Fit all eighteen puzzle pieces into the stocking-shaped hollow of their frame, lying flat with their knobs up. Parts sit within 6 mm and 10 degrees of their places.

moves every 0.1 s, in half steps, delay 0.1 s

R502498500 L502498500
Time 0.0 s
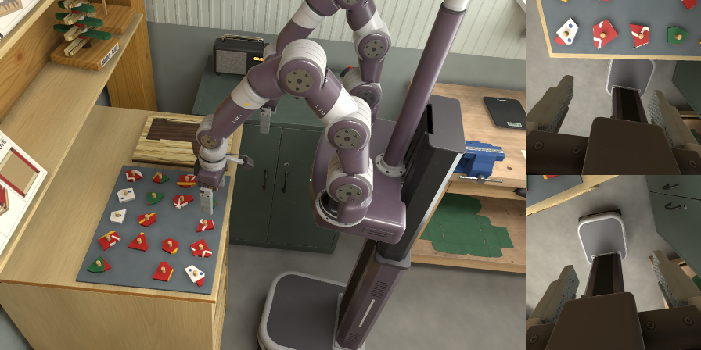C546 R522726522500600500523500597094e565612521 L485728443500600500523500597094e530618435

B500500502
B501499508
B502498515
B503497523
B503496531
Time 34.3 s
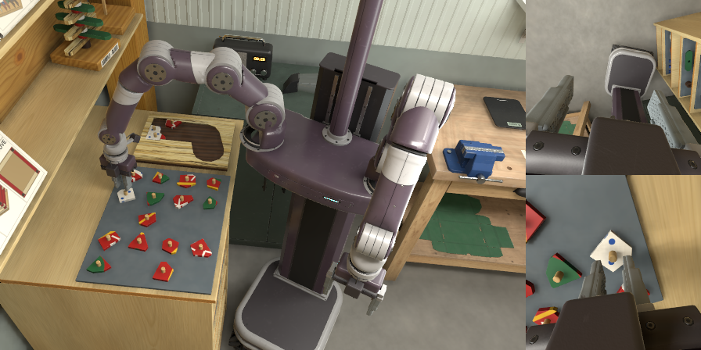C546 R410771486500600500404500527025e449654488 L567728371500600500411500545094e586618413

hold
R504518500
R504538500
R504538500
R502528502
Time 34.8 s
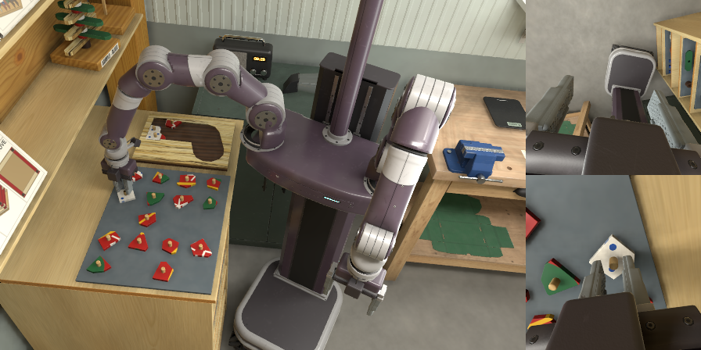C546 R411778486501600500404500527025e447659488 L567728371500600500411500545094e586618413

R502514502
hold
hold
hold
hold
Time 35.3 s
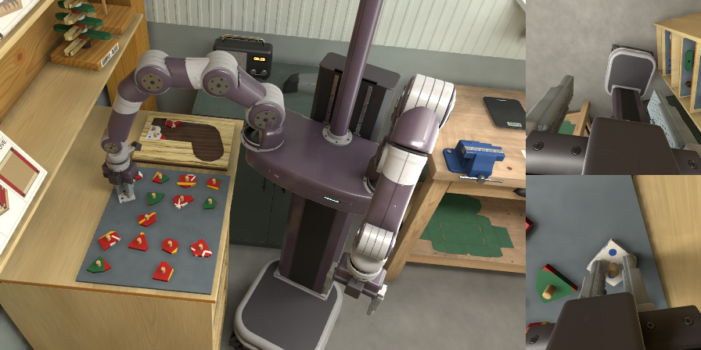C546 R411780486500600500404500527025e446661488 L568728371500600500411500545094e586618413

hold
hold
R504496502
hold
hold
R504498500
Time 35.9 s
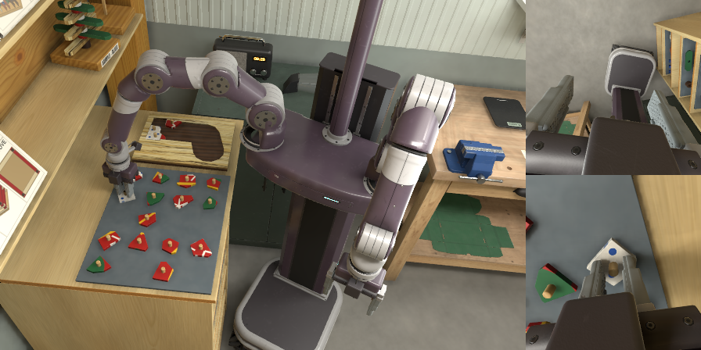C546 R411780486500600500404500527025e446661488 L568728371500600500411500545094e586618413

hold
R502498500500500500475
hold
hold
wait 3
R504478502
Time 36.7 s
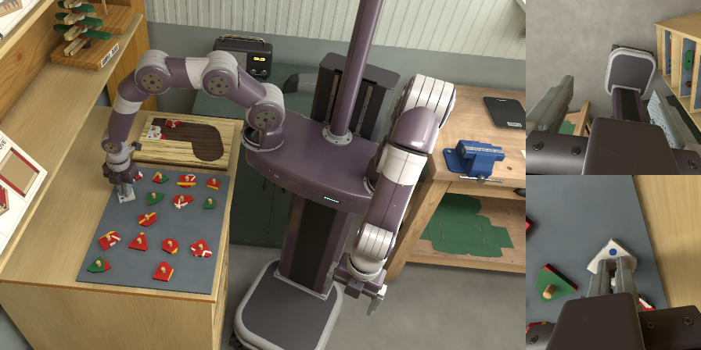C546 R411780486500600500404500527011e446661488 L567728371500600500411500545094e586618413

R506456504500504502500
R507448518500520500500
R508454534500538500500
R509472558500564500500
R510488577498584498500
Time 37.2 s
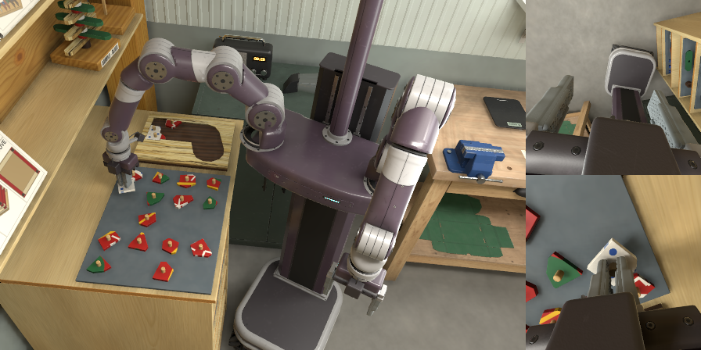C546 R412770491499600500412499547011e450652493 L568728371500600500411500545094e586618413

R514496585498592498500
R514498587500594500500
R514498585502592500500
R514498585502594500500
R512498585500594500500
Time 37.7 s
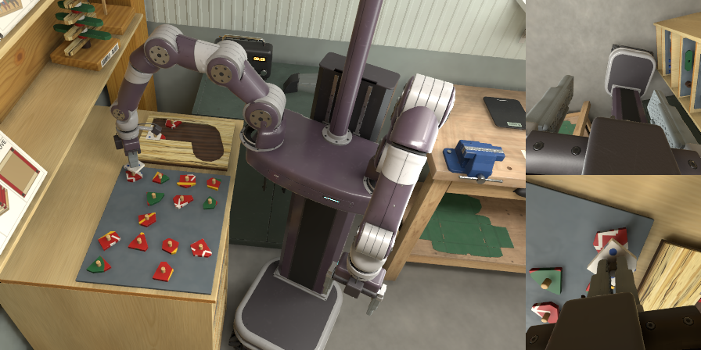C546 R415769514500600499480501598011e452652508 L567727371500600500411500545094e586618413

R512498585500592500500
R512498585500594500500
R514498585502594500500
R514498585502594500500
R512498583500592500500
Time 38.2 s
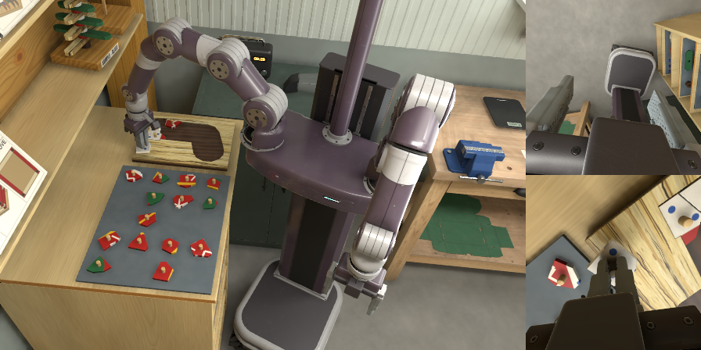C546 R418769538500600500565501576011e456654522 L567727371500600500411500545094e586618413

R512498583500592500500
R512498585500594500500
R512498585500596500500
R514498583502594500500
R512498585502594500500
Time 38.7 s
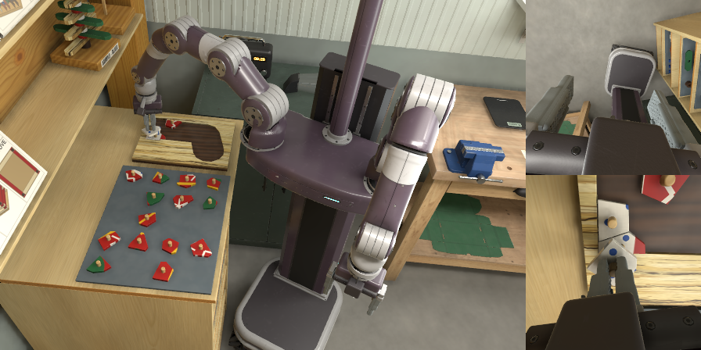C546 R420769561500600499600500496011e460660535 L568727371500600500411500545094e586618413

R512498581500588500500
R511504565500572500500
R508514546502554500500
R503528528502532500500
R501536512502516500500
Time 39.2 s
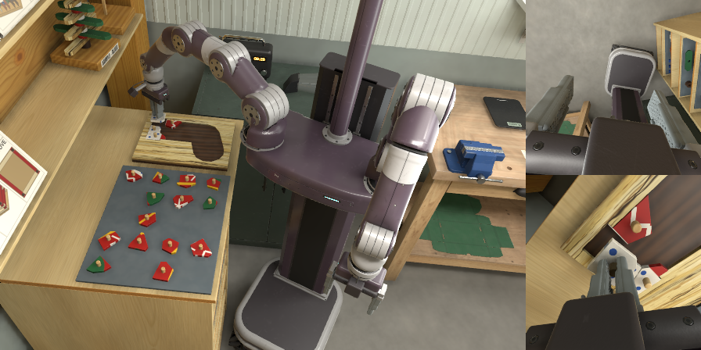C546 R423772579500600499576499434011e462670543 L568727371500600500411500545094e586618413

R500524502
hold
R502498498
hold
hold
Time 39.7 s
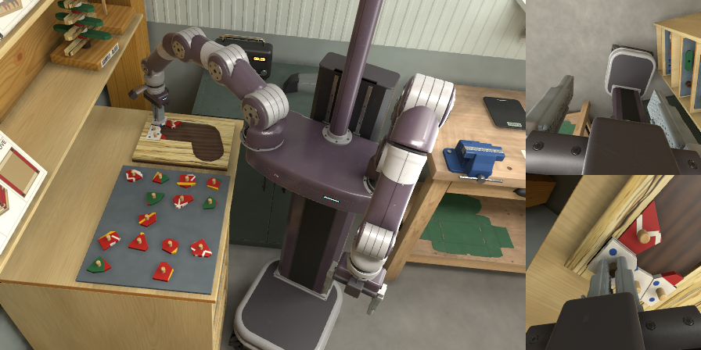C546 R423776580500600500573500431011e462672544 L568727371500600500411500545094e586618413

hold
R500498498
hold
R500498498
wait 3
R502500500
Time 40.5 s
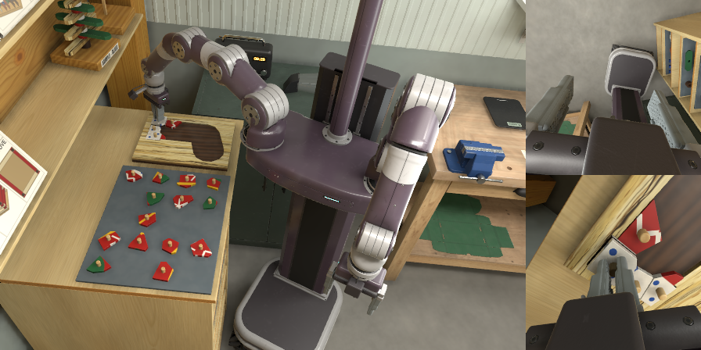C546 R422776579500600500573500432011e462672544 L568727371500600500411500545094e586618413

R500504500
R500506500
R502508500
R502506500
R502504498
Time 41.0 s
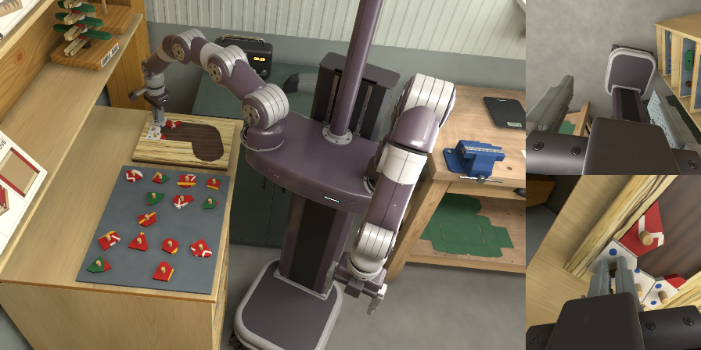C546 R422779580500600500573500432011e461675544 L568727371500600500411500545094e586618413

R502502498
R502502498
hold
hold
R502500500500502502515
hold
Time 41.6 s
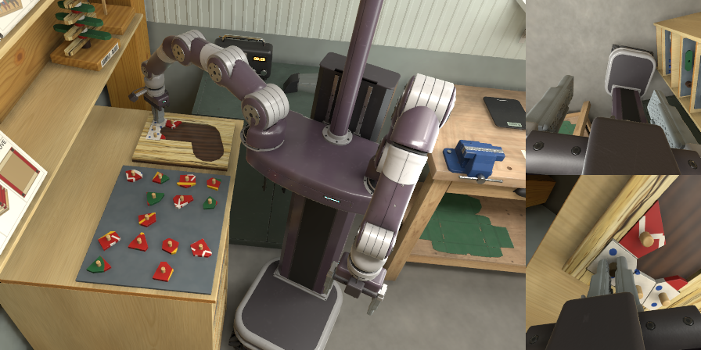C546 R422779580500600500572500431015e461675544 L568727371500600500411500545094e586618413

R502500498500500500500
hold
R500486498
R502468498
R501456486
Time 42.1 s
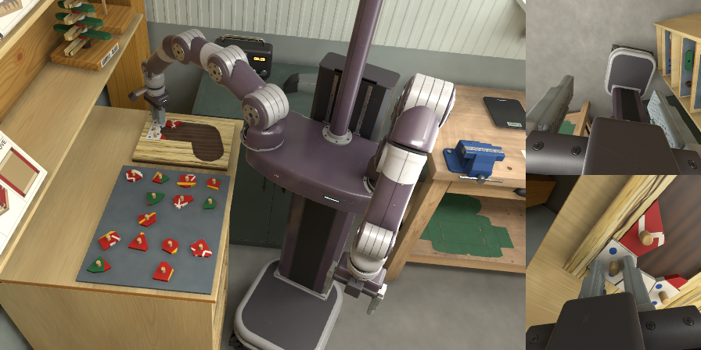C546 R422777579500600500572500431026e462672544 L568727371500600500411500545094e586618413

R498454464
R493464434500498500500
R486480403
R483492383
R484498379
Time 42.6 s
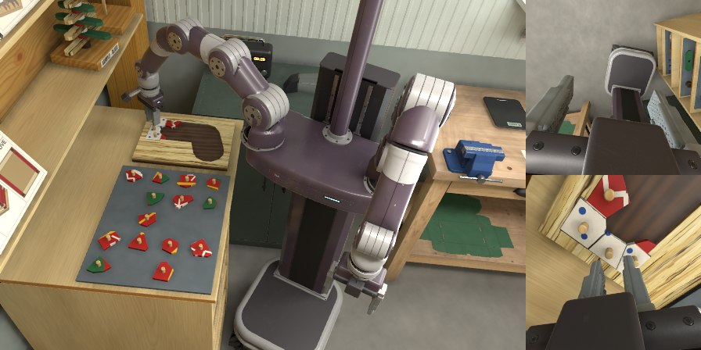C546 R419769560499600501573501432026e459659532 L568727371500600500411500545094e586618413

R486500377498498500500
R486498379
R486498379
R484498379
R485500387
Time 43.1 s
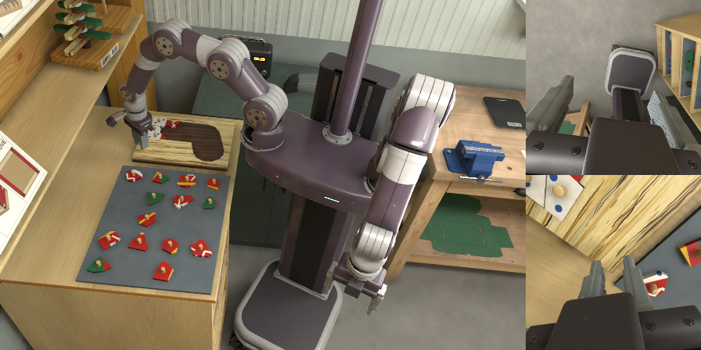C546 R415769527499600501574501432026e453653514 L568727371500600500411500545094e586618413

R487502401498498500500
R492506424
R495510446
R497510470
R501504488
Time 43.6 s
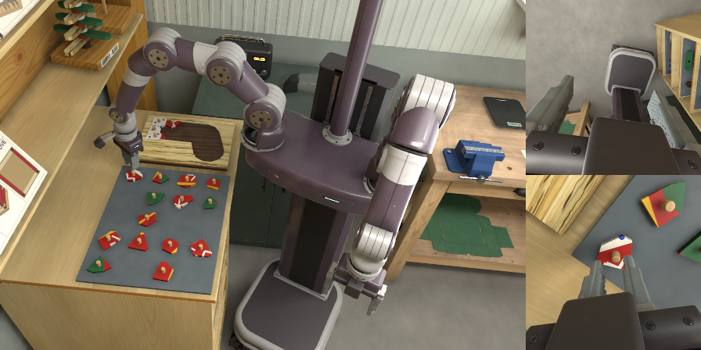C546 R412771508500600501574501433026e450654502 L567728371500600500411500545094e586618413

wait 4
R502498502
hold
hold
hold
R504518502
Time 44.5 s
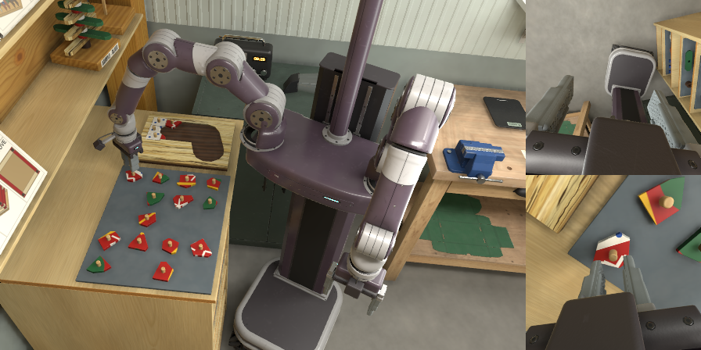C546 R412771508500600500574500433026e450654502 L567728371500600500411500545094e586618413

R502536502
R502538502
R502528502
R502514500
hold
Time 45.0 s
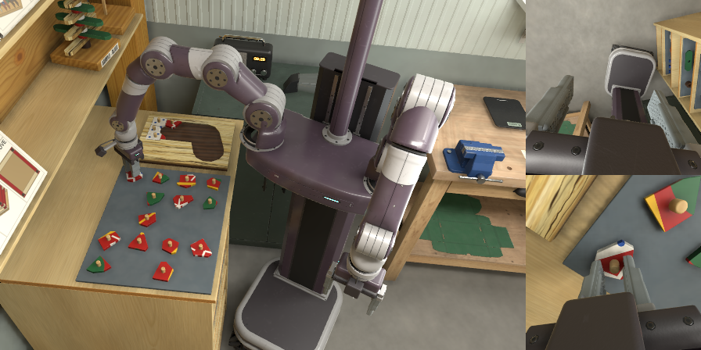C546 R412780509500600500574500433026e448661503 L567727371500600500411500545094e586618413

hold
hold
R502498502500500500475
hold
hold
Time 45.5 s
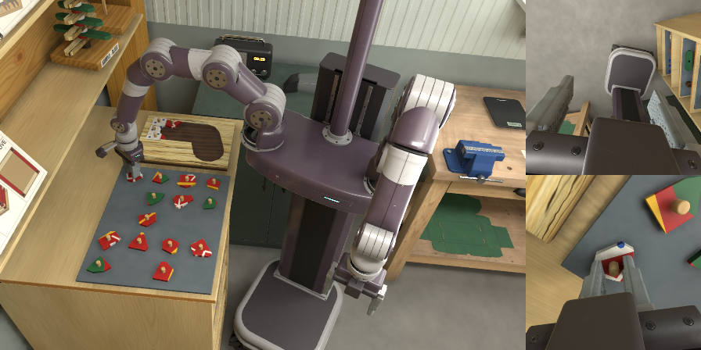C546 R412780509500600500574500433011e448661503 L568728371500600500411500545094e586618413

hold
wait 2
R504478502
R506456506500496500500
R511450519500482500500
R516454535500462500500
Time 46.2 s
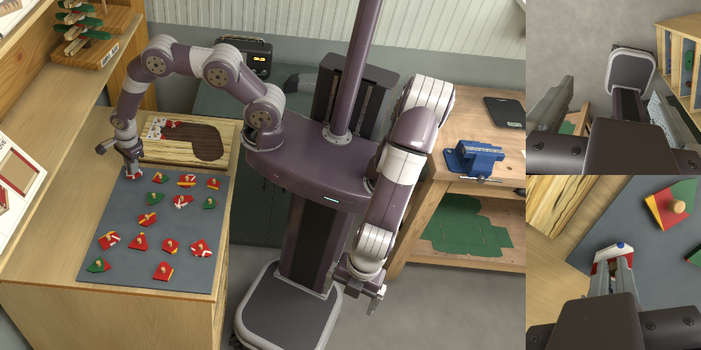C546 R413774510499600500576501436011e450655504 L567728371500600500411500545094e586618413

R523472559500438498500
R528488581500420498500
R530496587500412500500
R532498590502408500500
R532498590502408500500
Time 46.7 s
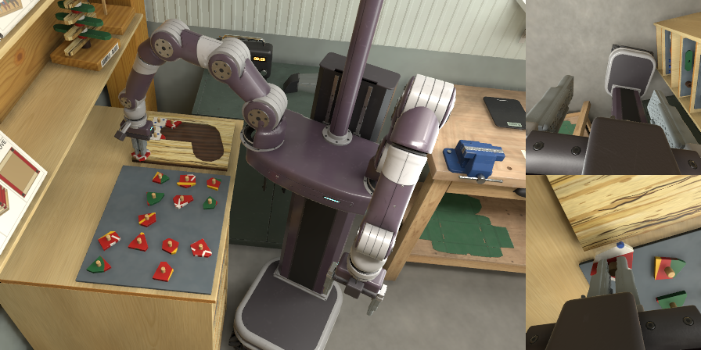C546 R419769529500600499600500498011e456652517 L567727371500600500411500545094e586618413

R532498588502410500500
R532498588502408500500
R532500588504408500500
R532500588504408500500
R530500585502412500500
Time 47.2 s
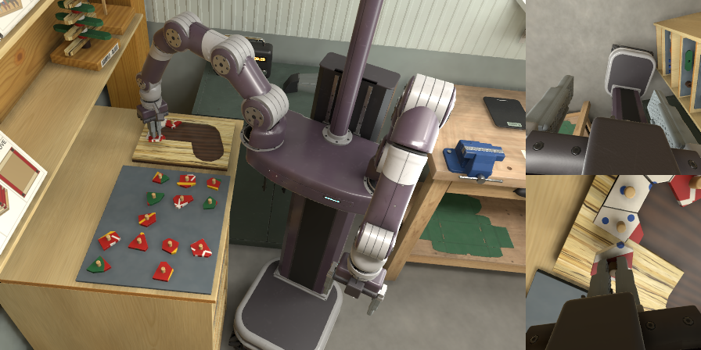C546 R427769553499600499566501575011e462654532 L568727371500600500411500545094e586618413

R525506569502428498500
R520512551502448500500
R511526529502468500500
R505534514502484500500
R502524504502494500500
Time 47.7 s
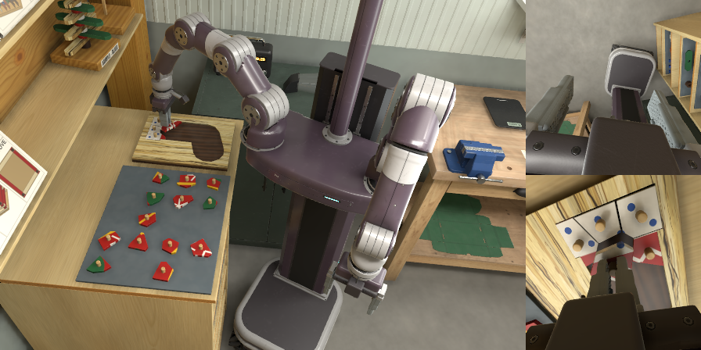C546 R432774567500600499521501598011e464661539 L568727371500600500411500545094e586618413

hold
R502498498
hold
hold
hold
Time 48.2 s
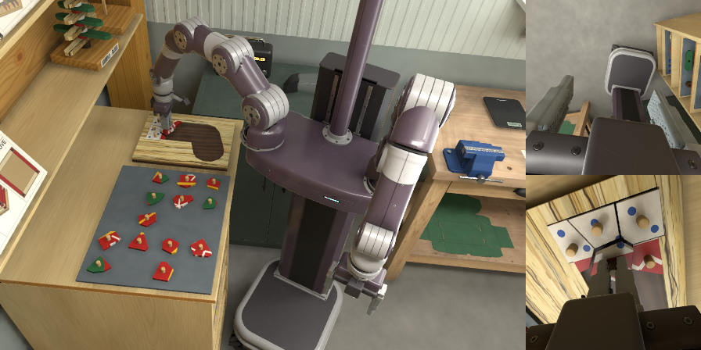C546 R432776567500600500519500598011e464662539 L568727371500600500411500545094e586618413

hold
R500500498
hold
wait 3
R500502498
R500506498
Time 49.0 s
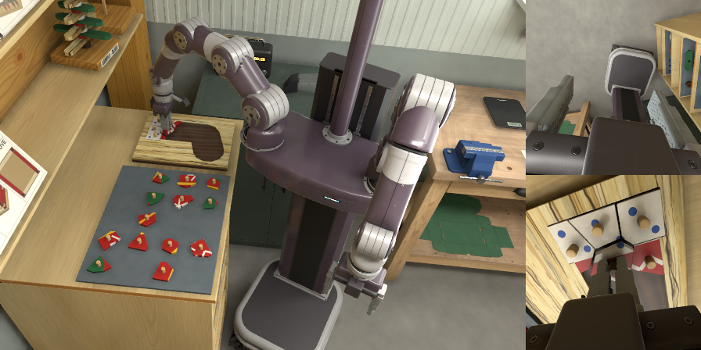C546 R432776567500600500519500598011e464662539 L568727371500600500411500545094e586618413

R500508500
R500508500
R500506500
R500502500
R500500500
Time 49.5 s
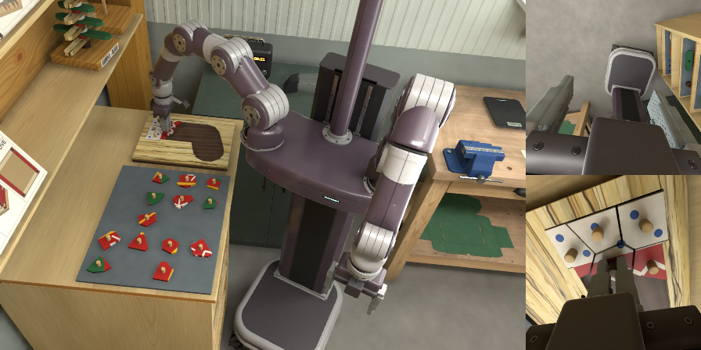C546 R431779567500600500519500598011e463664540 L568727371500600500411500545094e586618413

R500500500
hold
hold
R502500498500500500514
hold
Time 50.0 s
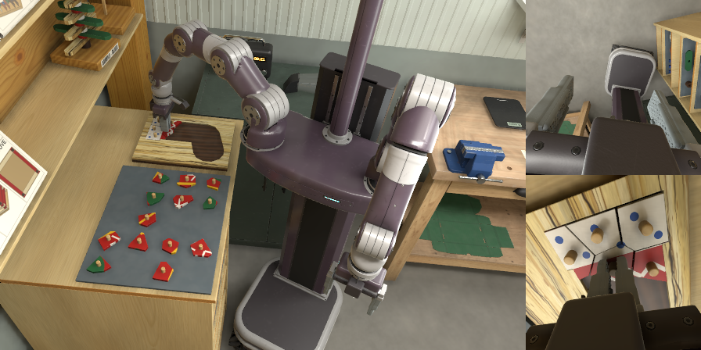C546 R431779567500600500519500598024e463665540 L568727371500600500411500545094e586618413

hold
hold
R502486500
R502468498
R507456484
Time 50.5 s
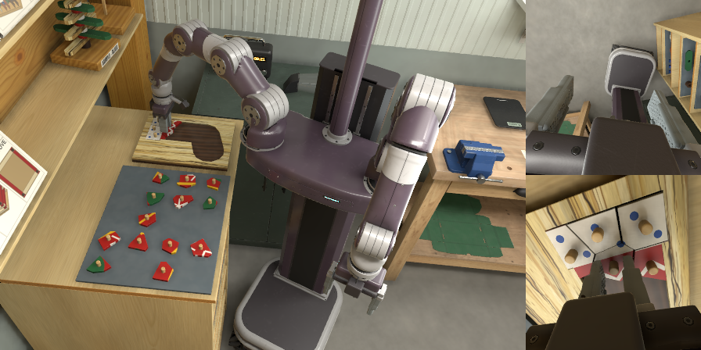C546 R431776567500600500519500598025e464662539 L568727371500600500411500545094e586618413

R516456461
R525466429500498500500
R537482398e498444454 Le500502500
R544494378498498500500
R544498372498496500500
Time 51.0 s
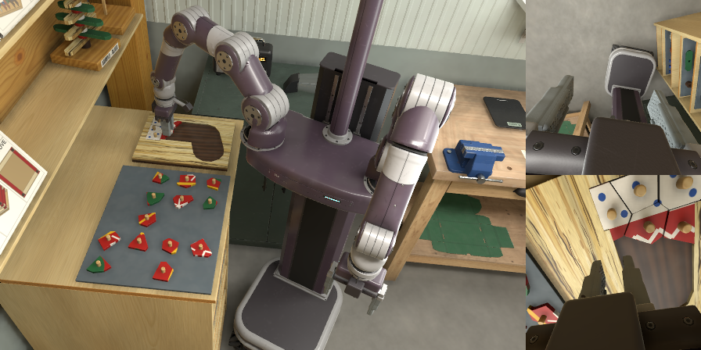C546 R438769546499600501518500598025e465648528 L568727371500600500411500545094e586618413

R546500372
R548500372498498498500
R548498372498498498500
R546498372498496500500
R546500372498496500500e506492408 Le500502500
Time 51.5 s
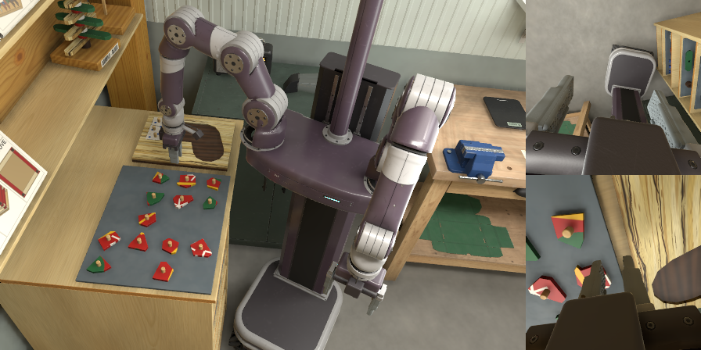C546 R450769511499600500515500599025e463641508 L568727371500600500411500545094e586618413

R546500372e525498399 Le500500500
R544498372498498498500
R542494372498496498500
R542494372
R542494372496496500500
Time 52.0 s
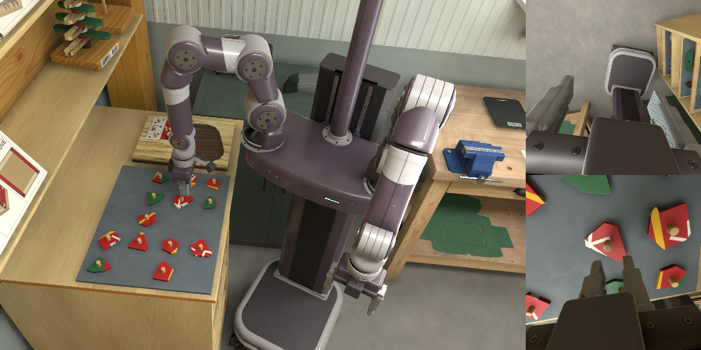C546 R463769477500600502513498599025e469641478 L568728371500600500411500545094e586618413

R542496374
R542494372
R540496380496498498500
R535498392496496498500
R528502415
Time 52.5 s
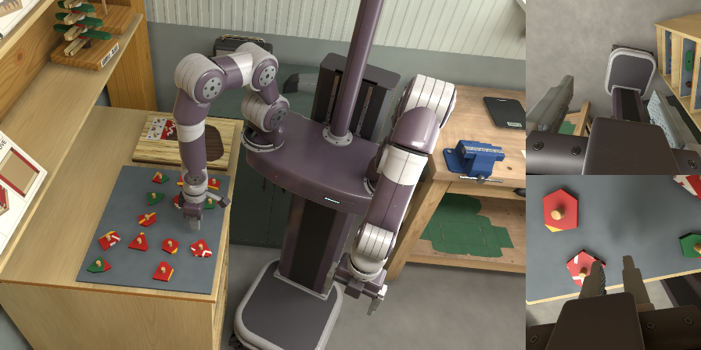C546 R474769446499600502511498599025e479641451 L568728370500600500411500545094e586618413

R521508439
R510508464
R503502484
hold
hold
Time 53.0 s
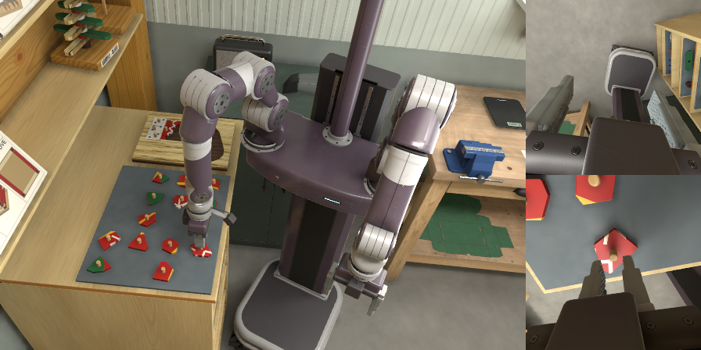C546 R477771437499600501510500599025e482643444 L568728371500600500411500545094e587618413

hold
hold
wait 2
R502498504
hold
hold
